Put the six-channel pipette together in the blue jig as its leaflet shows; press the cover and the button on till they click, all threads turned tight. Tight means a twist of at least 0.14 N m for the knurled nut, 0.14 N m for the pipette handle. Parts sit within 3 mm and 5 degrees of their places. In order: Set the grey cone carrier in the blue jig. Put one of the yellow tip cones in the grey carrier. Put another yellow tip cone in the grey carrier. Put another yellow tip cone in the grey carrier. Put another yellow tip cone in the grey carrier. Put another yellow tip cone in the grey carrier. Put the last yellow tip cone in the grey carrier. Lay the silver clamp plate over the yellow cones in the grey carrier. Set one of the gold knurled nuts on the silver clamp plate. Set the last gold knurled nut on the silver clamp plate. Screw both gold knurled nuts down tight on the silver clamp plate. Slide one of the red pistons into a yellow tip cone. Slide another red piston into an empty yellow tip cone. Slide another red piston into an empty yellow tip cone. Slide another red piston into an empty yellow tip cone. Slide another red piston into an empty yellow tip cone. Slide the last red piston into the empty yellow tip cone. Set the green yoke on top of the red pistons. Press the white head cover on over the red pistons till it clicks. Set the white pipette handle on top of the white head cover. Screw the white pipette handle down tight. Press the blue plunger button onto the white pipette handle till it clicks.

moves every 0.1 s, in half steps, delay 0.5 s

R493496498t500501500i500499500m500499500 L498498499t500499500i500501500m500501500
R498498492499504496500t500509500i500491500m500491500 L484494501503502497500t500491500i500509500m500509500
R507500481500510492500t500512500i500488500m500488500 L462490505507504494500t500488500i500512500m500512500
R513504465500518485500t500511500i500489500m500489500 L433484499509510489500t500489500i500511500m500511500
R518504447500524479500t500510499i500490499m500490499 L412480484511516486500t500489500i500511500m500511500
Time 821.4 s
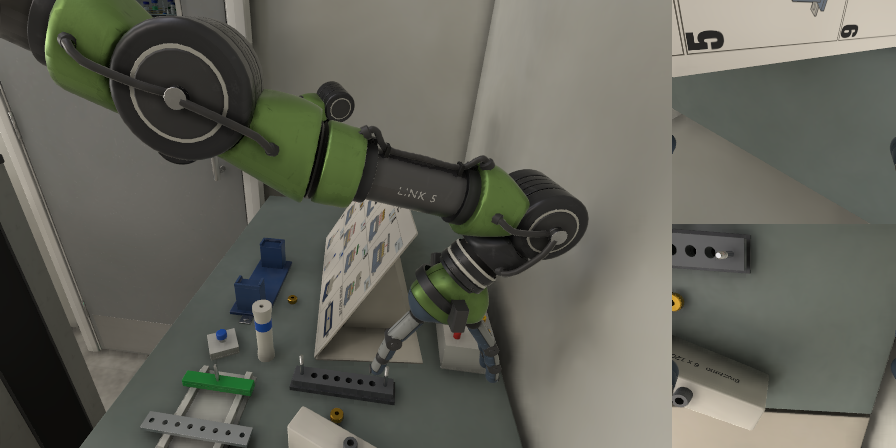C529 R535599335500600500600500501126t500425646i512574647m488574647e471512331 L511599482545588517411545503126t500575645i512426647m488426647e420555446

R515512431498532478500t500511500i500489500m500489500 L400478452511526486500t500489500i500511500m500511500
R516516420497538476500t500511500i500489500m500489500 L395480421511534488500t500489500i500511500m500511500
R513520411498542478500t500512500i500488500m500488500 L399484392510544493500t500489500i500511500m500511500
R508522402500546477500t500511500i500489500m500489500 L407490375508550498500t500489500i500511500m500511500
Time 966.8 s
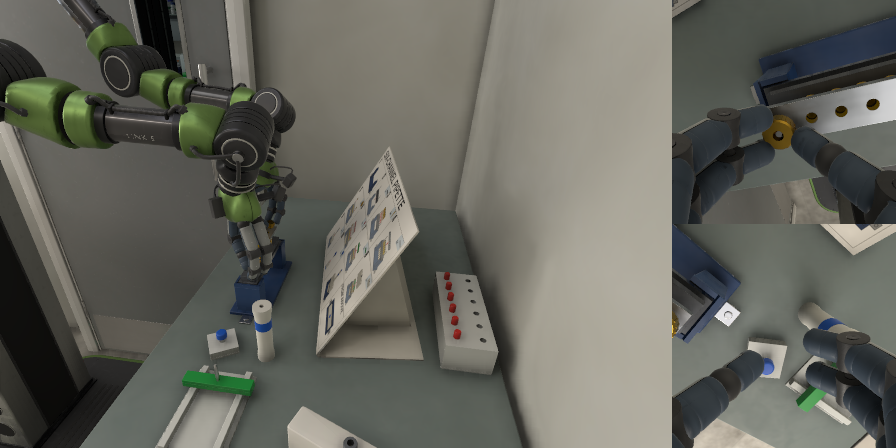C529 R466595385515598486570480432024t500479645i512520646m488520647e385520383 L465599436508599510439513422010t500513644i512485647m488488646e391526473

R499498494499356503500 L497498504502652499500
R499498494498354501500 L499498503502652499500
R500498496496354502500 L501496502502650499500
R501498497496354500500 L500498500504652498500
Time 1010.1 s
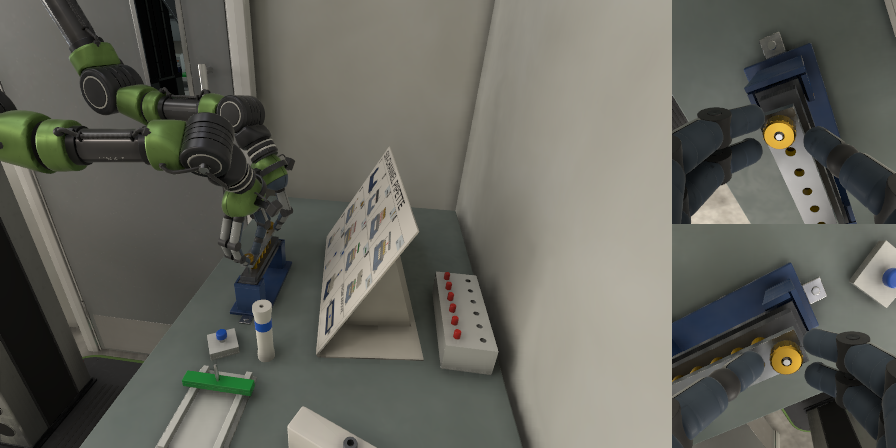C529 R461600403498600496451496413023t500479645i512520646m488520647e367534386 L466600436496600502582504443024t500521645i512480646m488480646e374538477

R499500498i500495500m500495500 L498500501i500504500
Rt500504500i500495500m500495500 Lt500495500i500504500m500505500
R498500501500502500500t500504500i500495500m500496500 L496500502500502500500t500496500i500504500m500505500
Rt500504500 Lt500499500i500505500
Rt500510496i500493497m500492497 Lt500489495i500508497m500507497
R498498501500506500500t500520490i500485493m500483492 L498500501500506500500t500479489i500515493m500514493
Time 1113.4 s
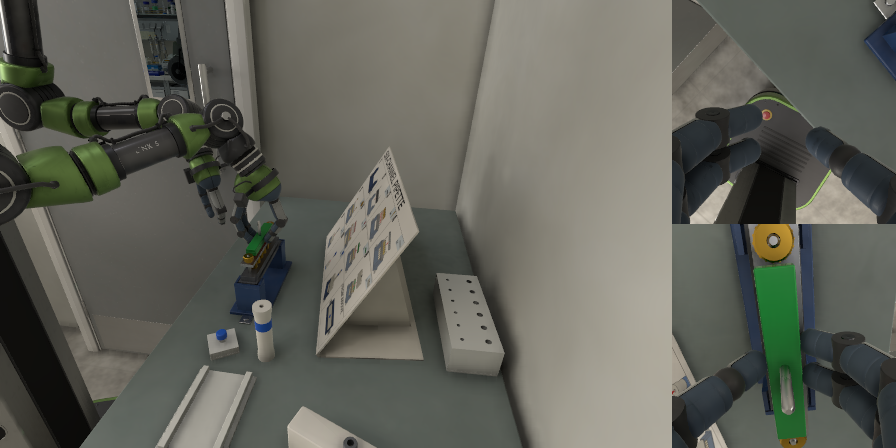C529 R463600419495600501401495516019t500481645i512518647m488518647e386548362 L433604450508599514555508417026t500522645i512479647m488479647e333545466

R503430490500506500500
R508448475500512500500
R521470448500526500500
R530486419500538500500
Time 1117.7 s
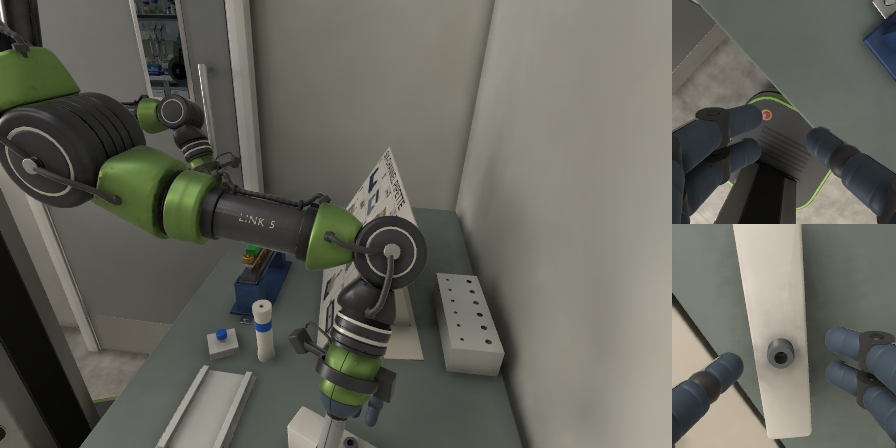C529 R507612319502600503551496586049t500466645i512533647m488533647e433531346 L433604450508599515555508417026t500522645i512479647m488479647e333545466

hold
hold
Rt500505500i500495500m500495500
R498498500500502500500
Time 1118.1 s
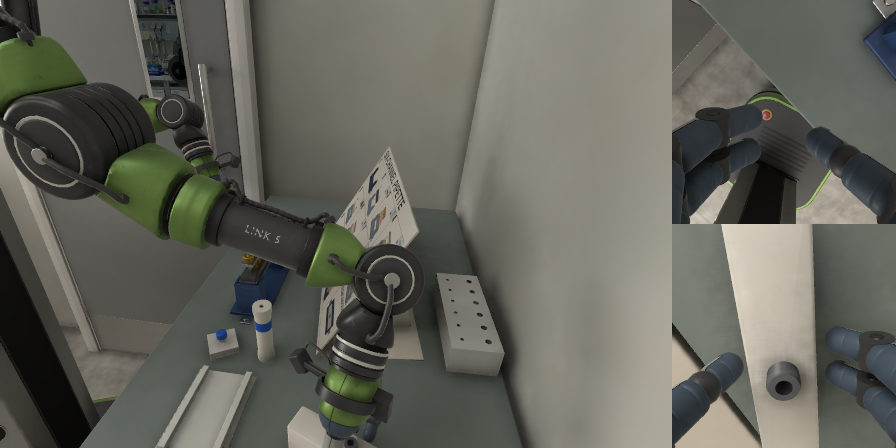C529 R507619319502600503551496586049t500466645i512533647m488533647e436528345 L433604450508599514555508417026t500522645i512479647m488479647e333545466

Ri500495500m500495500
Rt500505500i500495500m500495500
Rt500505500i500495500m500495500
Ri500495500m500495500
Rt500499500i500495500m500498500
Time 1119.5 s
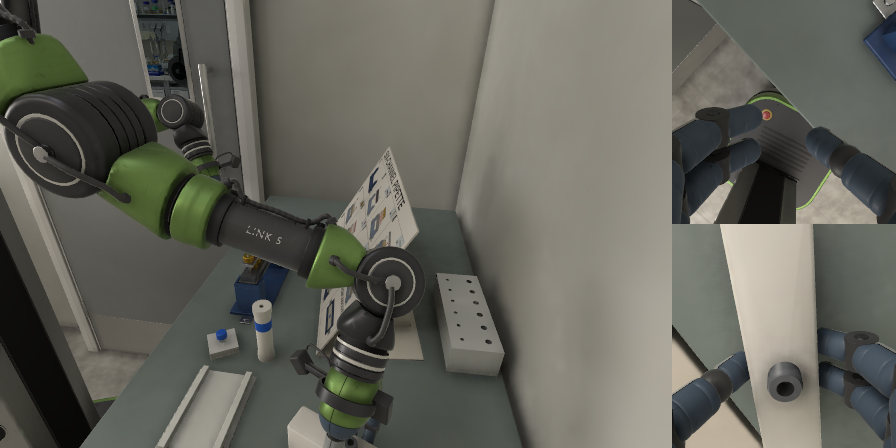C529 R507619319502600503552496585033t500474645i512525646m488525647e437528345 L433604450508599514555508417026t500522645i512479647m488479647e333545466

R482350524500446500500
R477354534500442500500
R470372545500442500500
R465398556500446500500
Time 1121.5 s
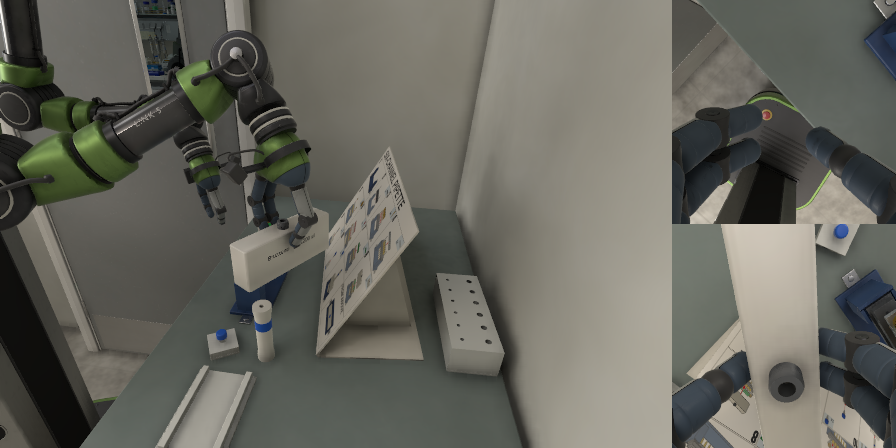C529 R482572377497600502422497562032t500475645i512525646m488525647e394547360 L433604450508599514555508417026t500522645i512479647m488479647e333545466

R493516571502480500500
hold
R497502512502496500500
R498500500
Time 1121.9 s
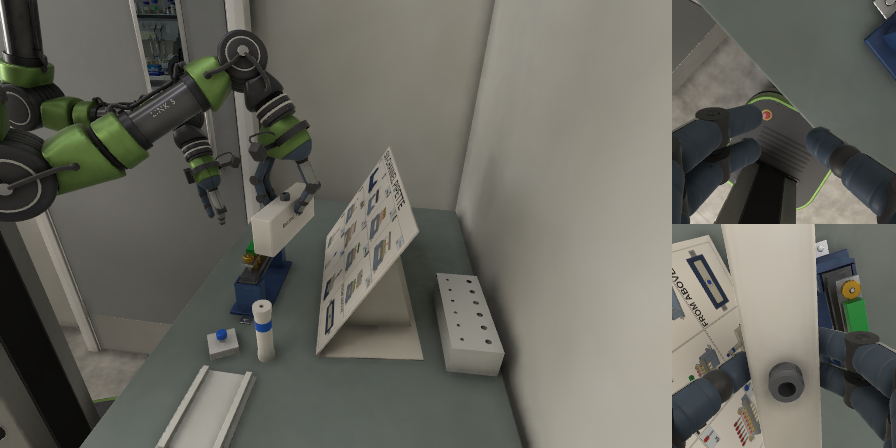C529 R480572402497600500405497532032t500475645i512525646m488525647e396546365 L433604450508599514555508417026t500522645i512479647m488479647e333545466

hold
hold
R498498500
R496498500
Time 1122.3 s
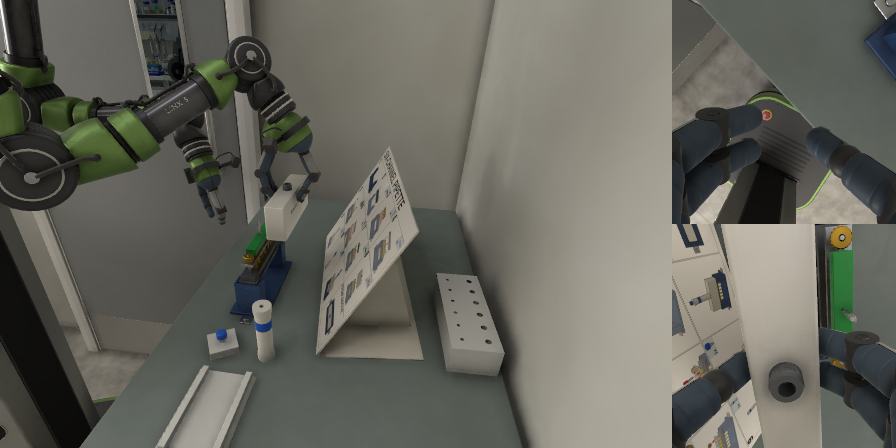C529 R479575417497600500402497518032t500475645i512525646m488525647e399545370 L433604450508599514555508417026t500522645i512479647m488479647e333545466

R480498502500500502500
R464496504
R448496505
R440496506502498502500
R438500506
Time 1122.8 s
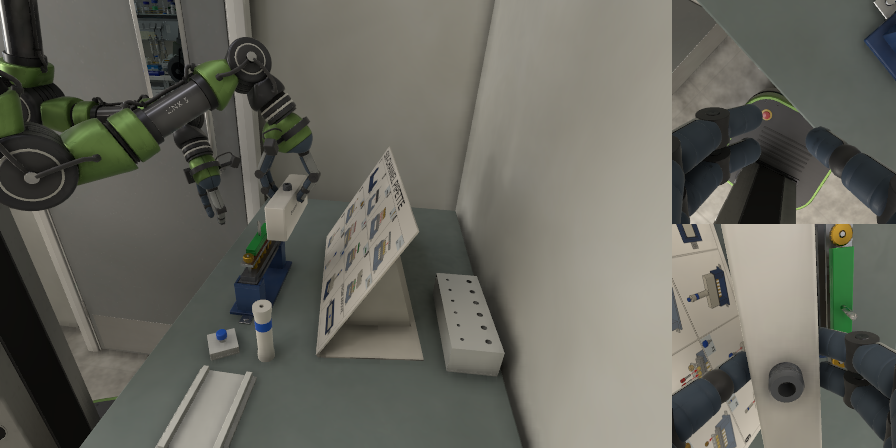C529 R479575417497600501402497517032t500475645i512525646m488525647e399545370 L433604450508599514555508417026t500522645i512479647m488479647e333545466

R438504506
R452514505500500502500
R468524503
R486538499
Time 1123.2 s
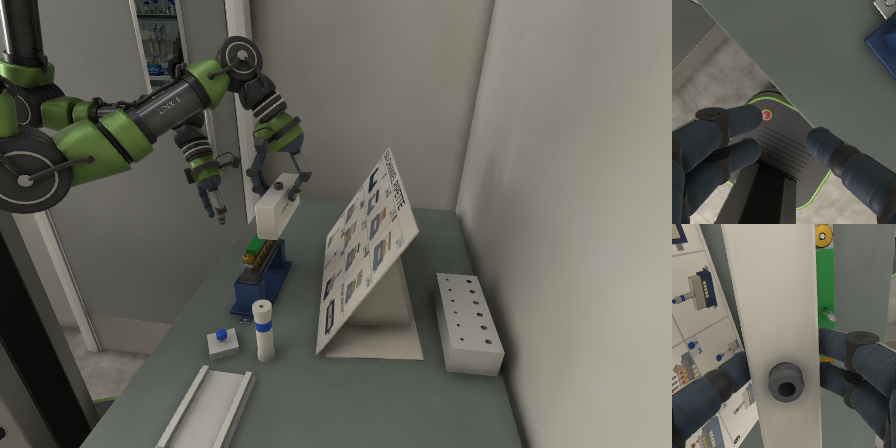C529 R474575418496600501402496517032t500475645i512525646m488525647e396546369 L433604450508599514555508417026t500522645i512479647m488479647e333545466

R494550499
R496558498
R498558500
R498554498
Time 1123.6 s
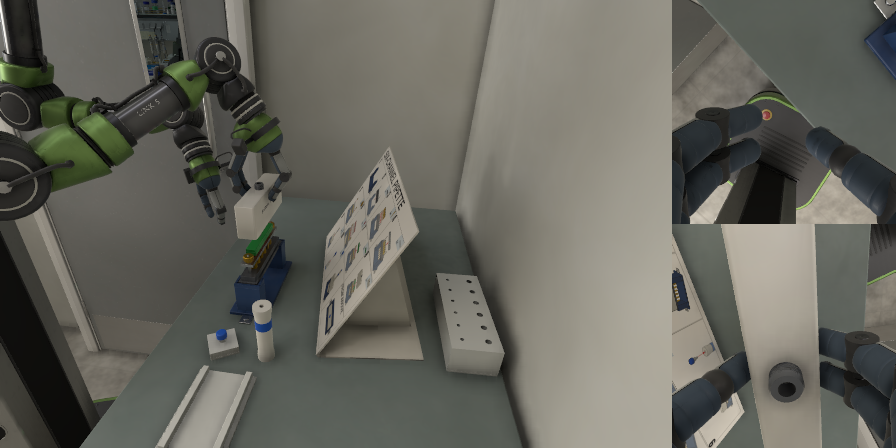C529 R465576419495600502401495516032t500475645i512525646m488525647e391547366 L433604450508599514555508417026t500522645i512479647m488479647e333545466

R498546498
R498536498
R498526500
R496522500
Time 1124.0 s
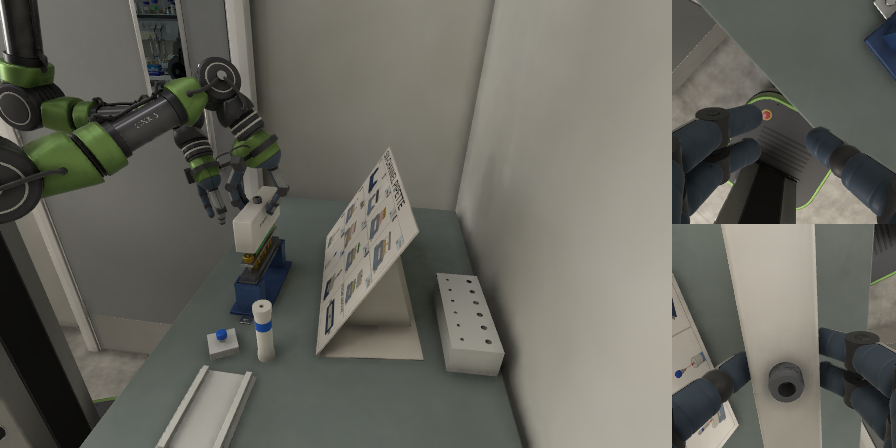C529 R464584419494600501402494516032t500475645i512525646m488525647e389547364 L433604450508599514555508417026t500522645i512479647m488479647e333545466

R496520500
R496520500
R496520500
R496520500
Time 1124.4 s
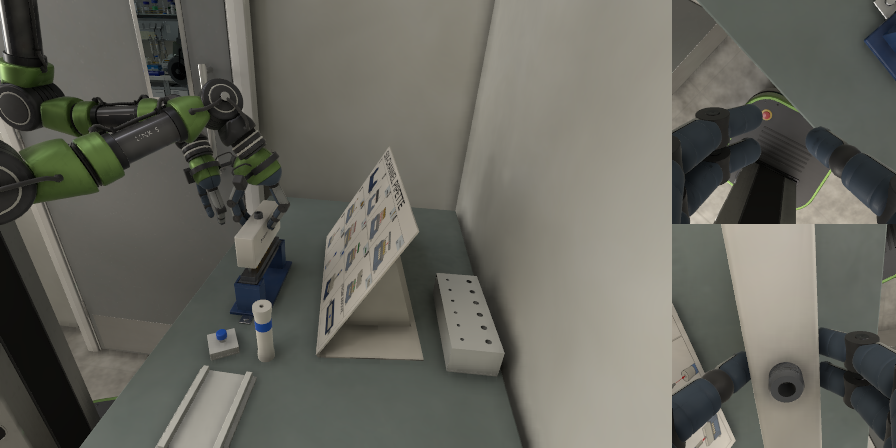C529 R464592419494600501402494516032t500475645i512525646m488525647e387548363 L433604450508599514555508417026t500522645i512479647m488479647e333545466

R498518498
R498512498
hold
hold
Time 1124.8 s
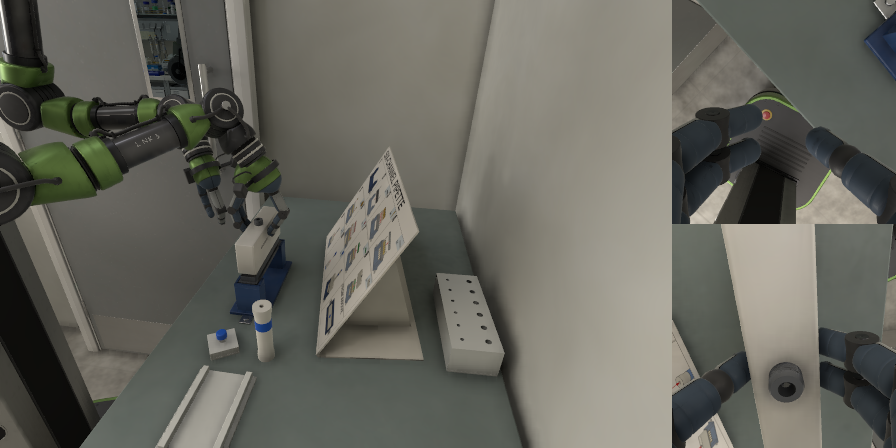C529 R463596420494600501402494516032t500475645i512525646m488525647e387548362 L433604450508599514555508417026t500522645i512479647m488479647e333545466

hold
hold
hold
hold
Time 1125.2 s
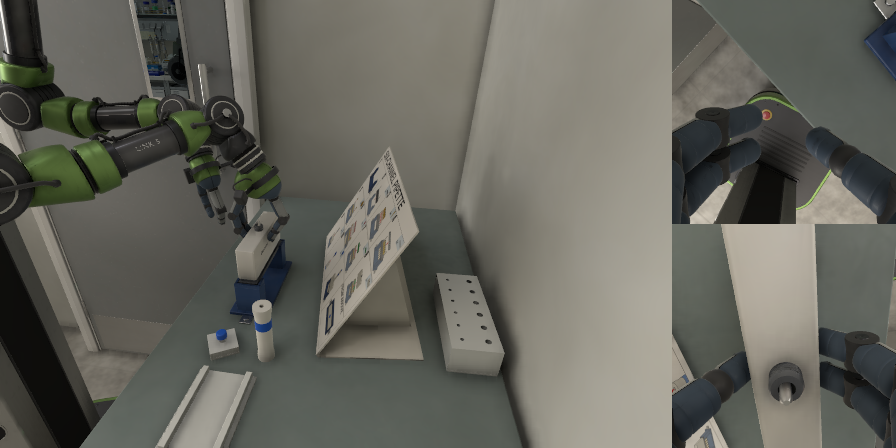C529 R463599420494600502402494516032t500475645i512525646m488525647e387548362 L433604450508599514555508417026t500522645i512479647m488479647e333545466

R498498498
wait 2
R498504498t500521493i500483495m500482494
R498510498t500532486i500474490m500473489
R498518498t500534484i500472489m500471488
R498524498i500471489
R498528498i500471488m500471488
R498534498
R496534496t500533483i500472489m500471489
R496530496
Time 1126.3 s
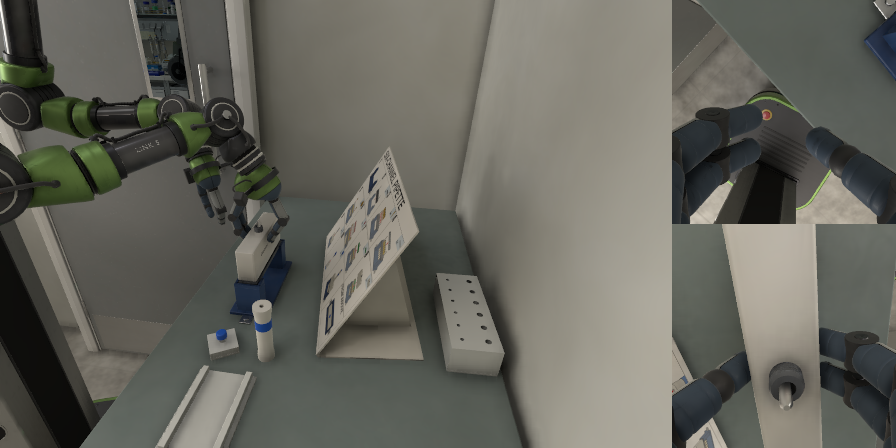C529 R463600419494600502401494516031t500476645i512524646m488524646e387548362 L433604450508599514555508417026t500522645i512479647m488479647e333545466

R496522496
R496512496
R496502496
R496494496
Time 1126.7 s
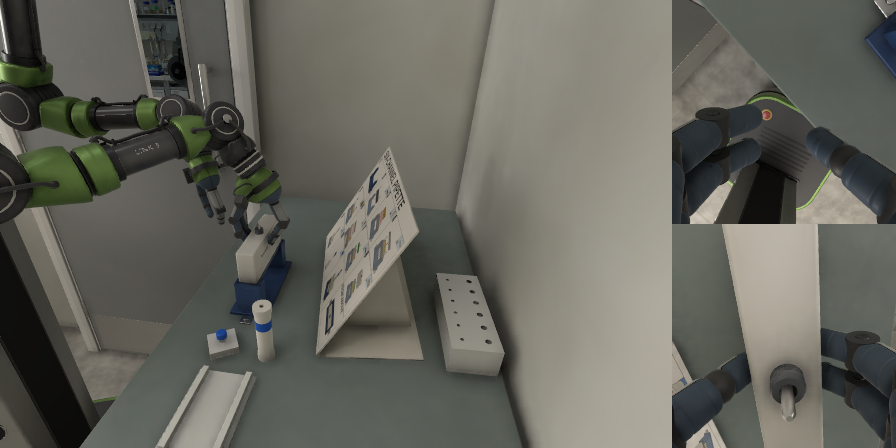C529 R463601420495600502401495516030t500477644i512524646m488524646e387547362 L432603450508599514555508417026t500522645i512479647m488479647e333545466

R496490496
R496488498
R498488498
hold
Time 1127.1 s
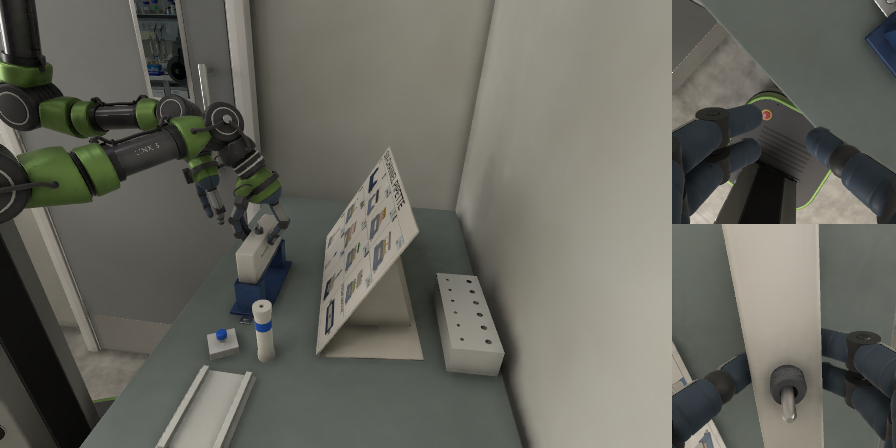C529 R463601420495600502401495516030t500477643i512524645m488524646e387548362 L432604450508599514555508417026t500522645i512479647m488479647e333545466

R498492498
hold
hold
hold
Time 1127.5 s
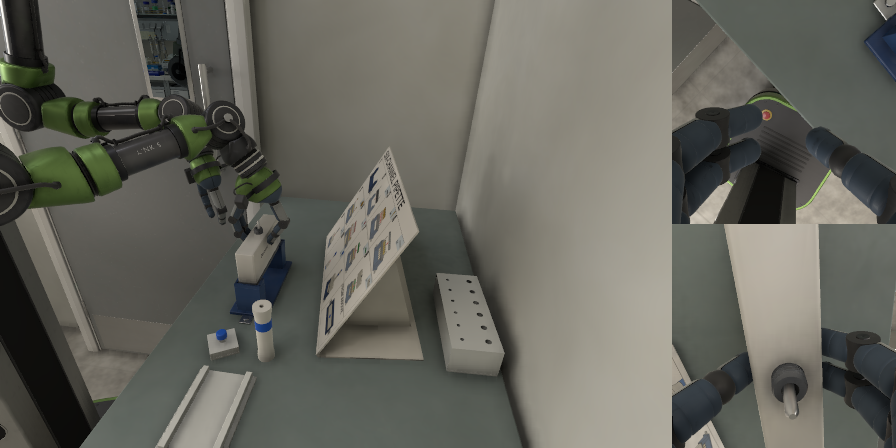C529 R463601419494600502402494516031t500477643i512525646m488525646e387548362 L433604450508599514555508417026t500522645i512479647m488479647e333545466

R498498500t500528488i500475491m500475491
R498500500t500523492i500479493m500479493
R498502500t500519494i500482495m500482495
R498502498t500518494i500484495m500484495
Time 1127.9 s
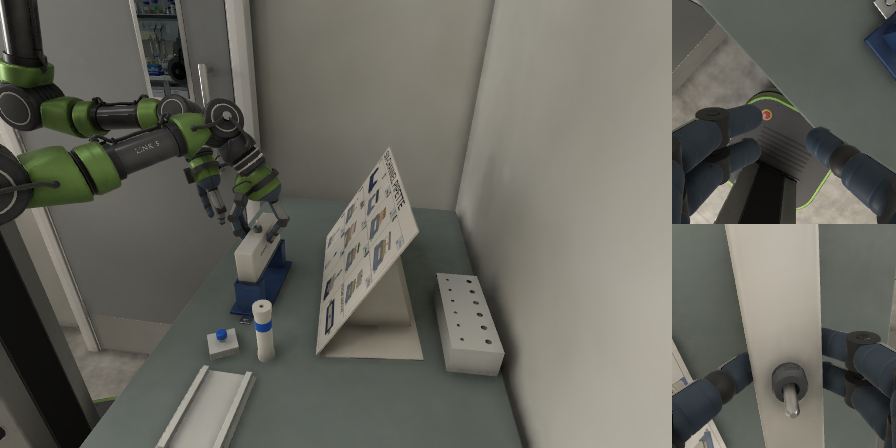C529 R463600419494600502402494516031t500477643i512525646m488525646e386548362 L433604450508599514555508417026t500522645i512479647m488479647e333545466

Rt500516495i500486496m500485496
Rt500515495i500487496m500487496
Rt500514496i500488497
R498498498m500488497
Rt500514496i500489497
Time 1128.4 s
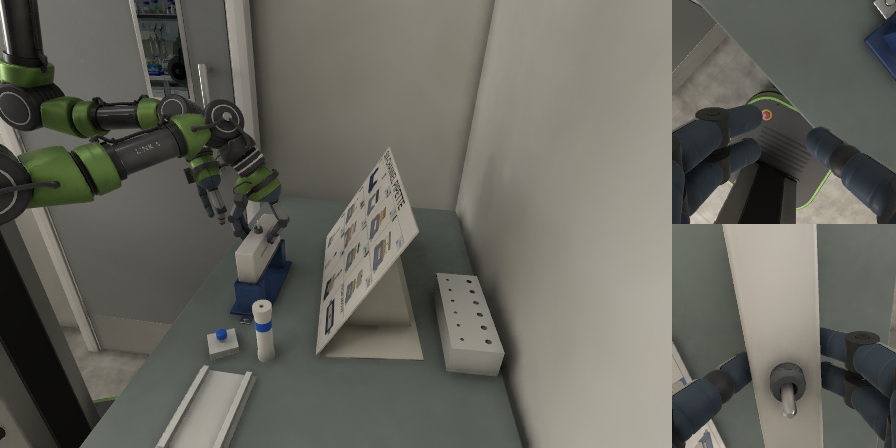C529 R463600419494600502401494516032t500476644i512525646m488525646e386548362 L433604450508599514555508417026t500522645i512479647m488479647e333545466

Rt500513496m500489497
Rt500507499i500494499m500494499
R498500498t500501500i500499500m500499500
Rt500499500i500501500m500501500
R498498498t500498500i500503500m500503500
R498494498t500496500i500504500m500504500
R498490498t500495500i500505500m500505500
R498478500t500495500
R498462500
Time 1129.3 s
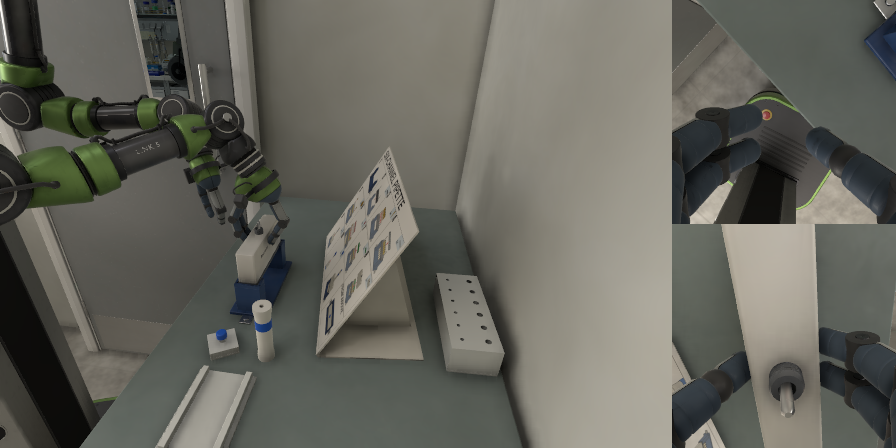C529 R463600419495600502401494516035t500474645i512526647m488526647e386548362 L433604450508599514555508417026t500522645i512479647m488479647e333545466

R498446500500502500500
R498438498500504500500
R499438488500508502500
R501446472502514502500
R504458443505528506500
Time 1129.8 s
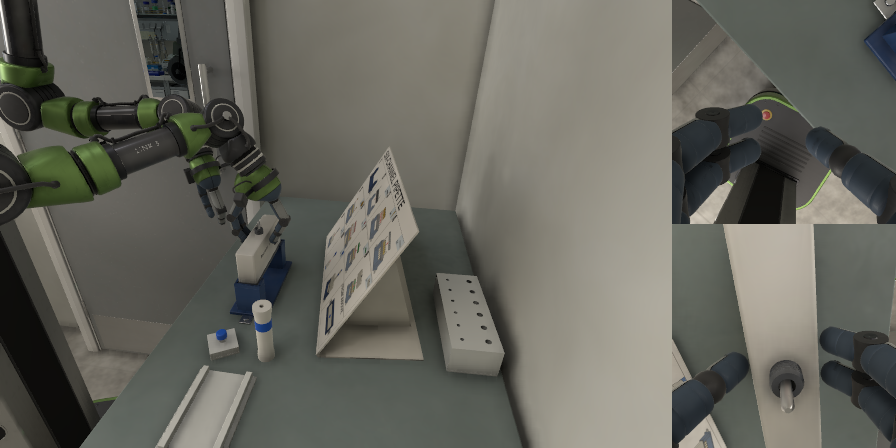C529 R463599419494600502402494516044t500469645i512530647m488530647e386548362 L433604450508599514555508417026t500522645i512479647m488479647e333545466

R508470413507544507500
R511480382509560511500
R511490362510572515500
R512504354512580517500
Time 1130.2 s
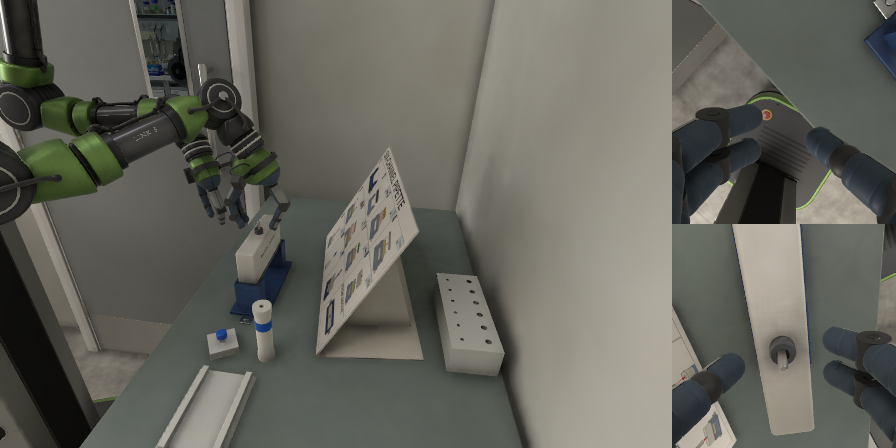C529 R463590419494600502402494518047t500467645i512531647m488531647e387548362 L433604450508599514555508417026t500522645i512479647m488479647e333545466

R512518352512584517500
R510534358510582517500
R509548370510574515500
R507556391507560511500
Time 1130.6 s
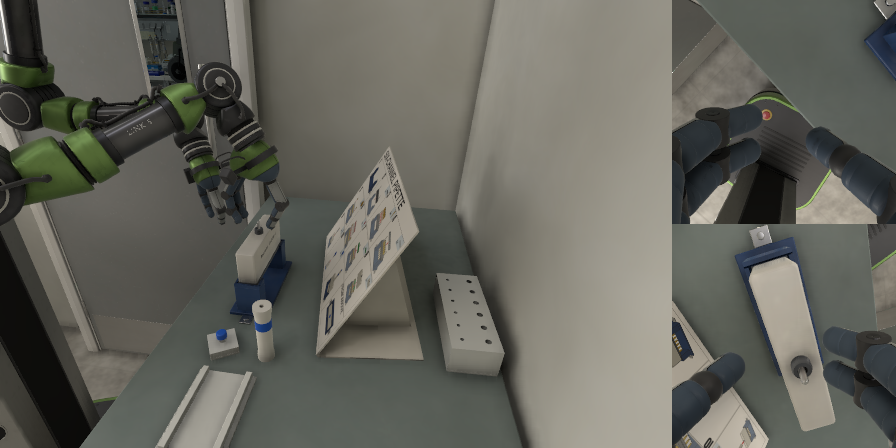C529 R464584407492599507408489538047t500467645i512531647m488531647e386548360 L433604450508599514555508417026t500522645i512479647m488479647e333545466

R504554417505544508500
R501540446503528506500
R499522472500514502500
hold
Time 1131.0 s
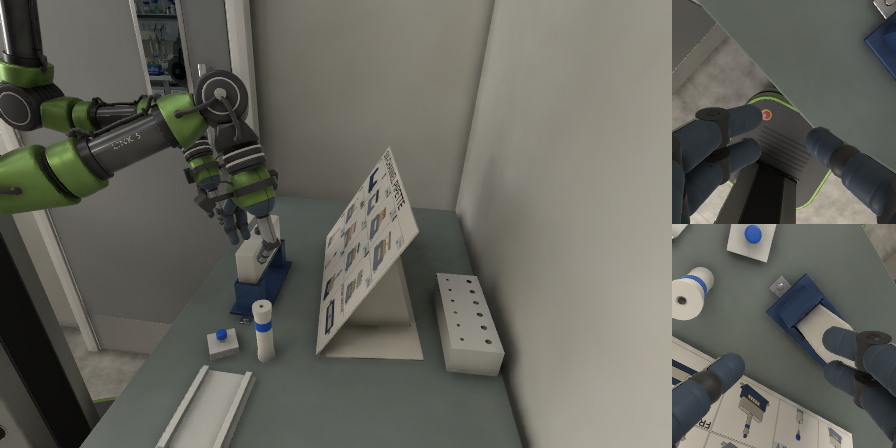C529 R467586384488597519436477574047t500467645i512531647m488531647e383548356 L433604450508599514555508417026t500522645i512479647m488479647e333545466

hold
hold
R515514509i500499500m500499500
R530532515t500503500i500497499m500496499
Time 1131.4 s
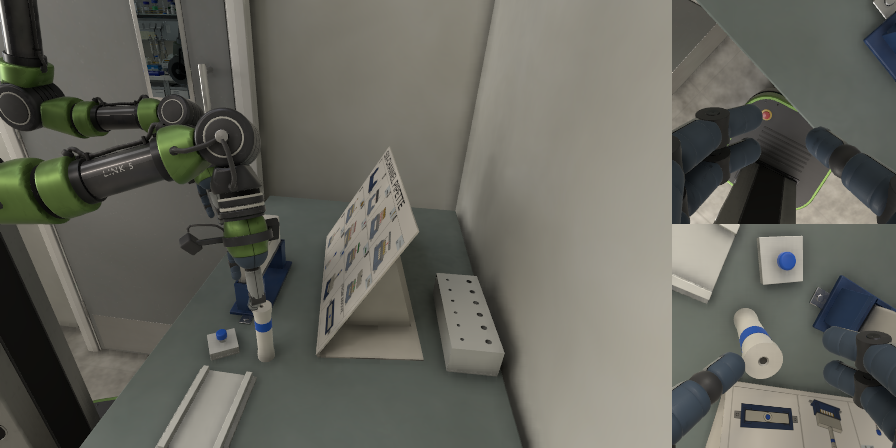C529 R468595368489596527462471588047t500467645i512531647m488531647e383548355 L433604450508599514555508417026t500522645i512479647m488479647e333545466

R532564515t500501501i500499500m500499500
R521588508t500504499i500496499m500496499
R504594504t500500501i500501500m500501500
R498580500i500501500
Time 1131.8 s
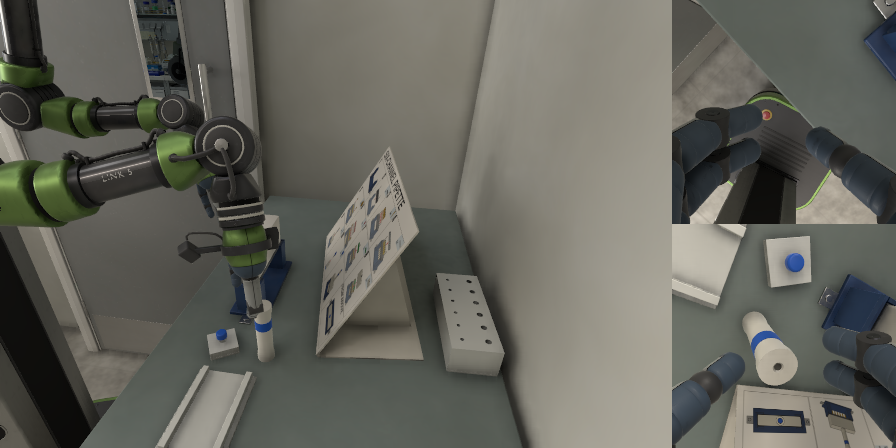C529 R468596367489596527464471589047t500467645i512531647m488531647e383548355 L433604450508599514555508417026t500522645i512479647m488479647e333545466

R496550500
hold
hold
Rt500500499
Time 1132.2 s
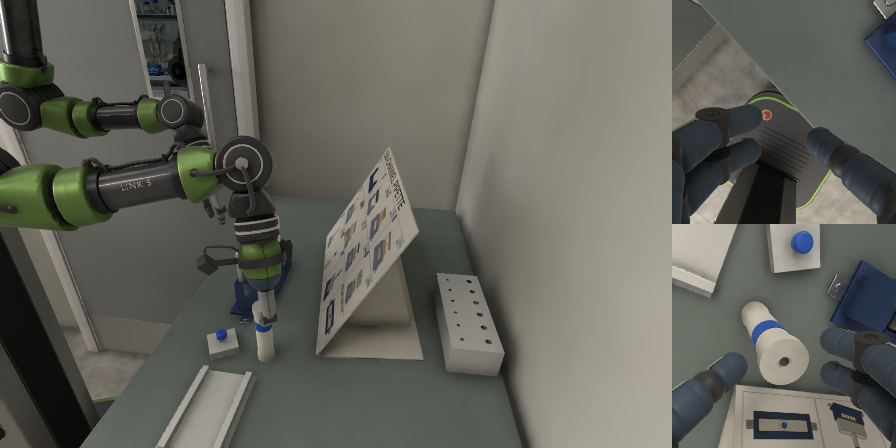C529 R473605369489596527464471589043t500469645i512529646m488529647e387548356 L433604450508599514555508417026t500522645i512479647m488479647e333545466

hold
hold
Rt500505500i500496500m500495500
Rt500504500
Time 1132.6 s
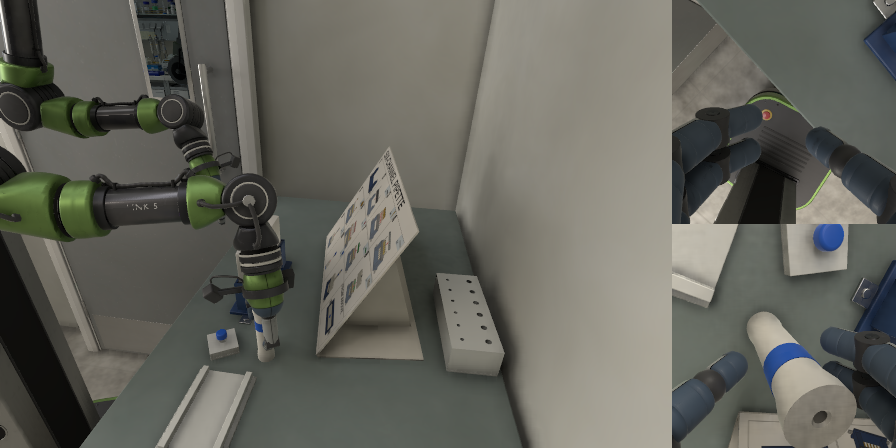C529 R473615369489596527464471588044t500469646i512530646m488530646e387548356 L433604450508599514555508417026t500522645i512479647m488479647e333545466

Rt500504500i500496500
Rt500504500i500496500m500495500
Rt500504500i500496500m500495500
Rt500504500i500496500
Rt500504500i500496500m500495500
Rt500504500i500496500m500495500
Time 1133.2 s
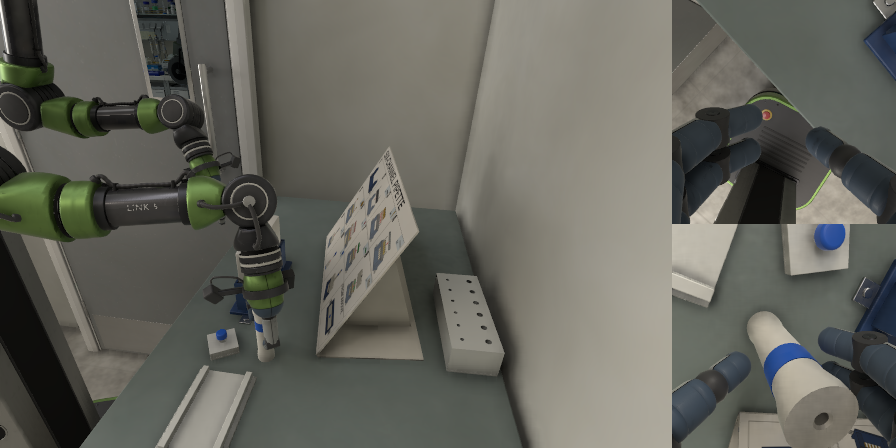C529 R473615369489596527464471589038t500472645i512528646m488527646e387548356 L433604450508599514555508417026t500522645i512479647m488479647e333545466

Rt500504500i500496500
Rt500499500i500496500m500501500
Ri500496500m500501500
R498500500i500496500
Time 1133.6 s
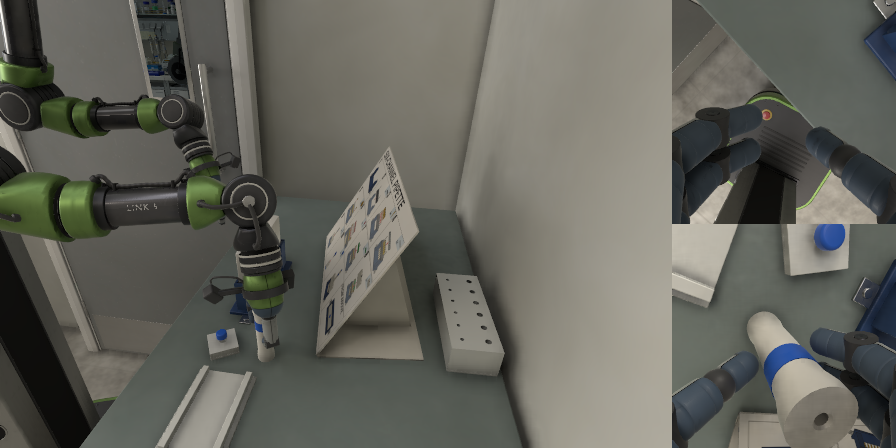C529 R473615369489596527464471589029t500476645i512523646m488522646e387548356 L433604450508599514555508417026t500522645i512479647m488479647e333545466

Rt500503499i500500499m500497499
Rt500507498i500499499m500495498
Rt500506499m500496499
hold
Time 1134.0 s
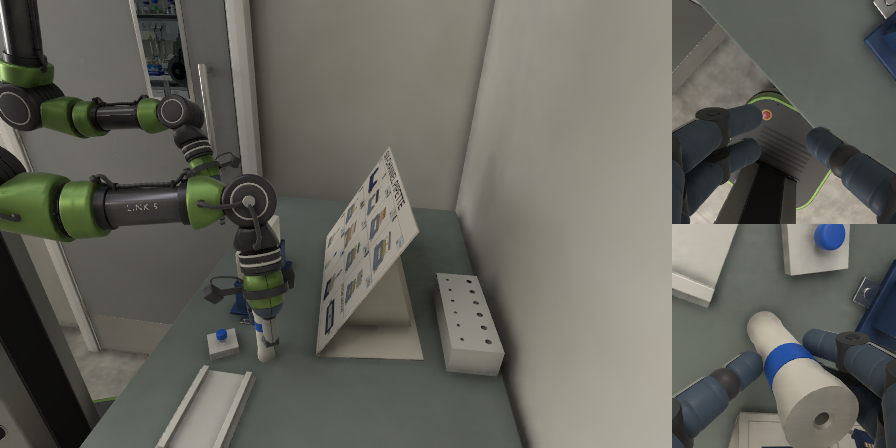C529 R473615369489596527464471589023t500479646i512519646m488519647e387548356 L433604450508599514555508417026t500522645i512479647m488479647e333545466

Ri500497499m500496499
Rt500505499i500496499m500495499
hold
hold
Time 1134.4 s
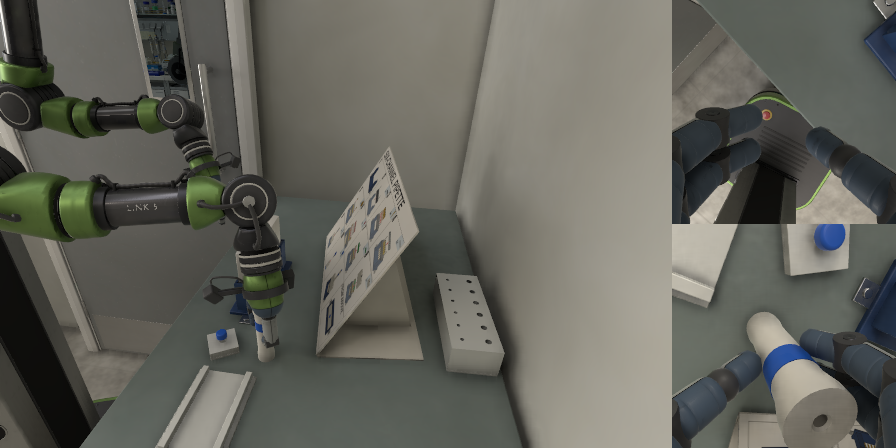C529 R473615369489596527464471589023t500479645i512518646m488519646e387548356 L433604450508599514555508417026t500522645i512479647m488479647e333545466

R498478500t500506498i500496499m500494498
R498452500
R496414504500496500500
R495384509500490500500i500496499
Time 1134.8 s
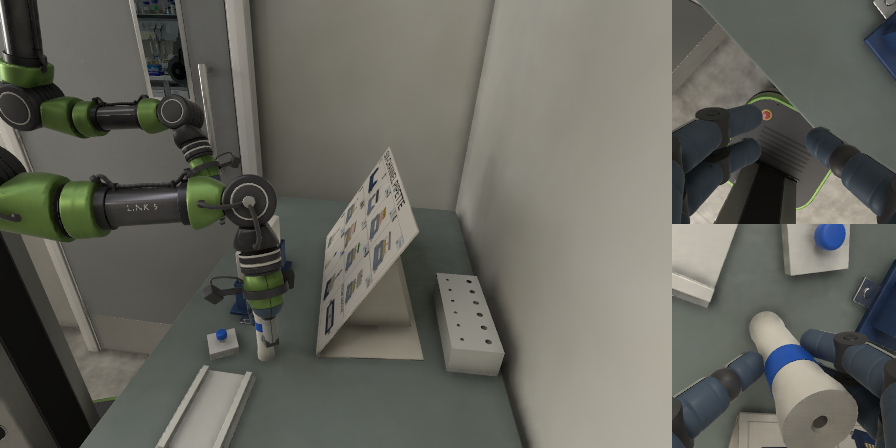C529 R473615369489596527464471589021t500480645i512518646m488519646e387548356 L433604450508599514555508417026t500522645i512479647m488479647e333545466

R492362521500476500500t500507498i500495499
R489352531500462500500t500508497m500493498
R491352551500444500500
R493358569500430500500
